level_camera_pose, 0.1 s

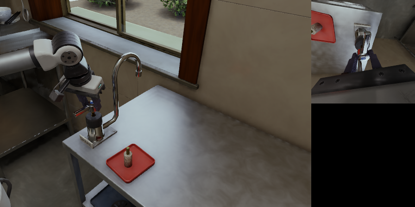R -180 440 608, 9 95 30, -95 -1 31, 35. Base. Camera 584, 3 57 82, 100 -5 0
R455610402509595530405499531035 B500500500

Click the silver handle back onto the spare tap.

R455611402509595530405499531000
